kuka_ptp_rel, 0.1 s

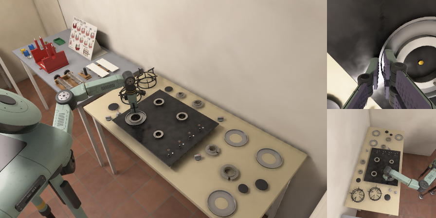R joints -34 105 92 82 75 90 13, 802 -72 890, 0 1 -100, -87 -50 -1, 6. Torso joints 616. Base. Camera -233 -780 1972, 67 33 -66, 37 -93 -8

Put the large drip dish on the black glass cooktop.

GRIP(0.4)
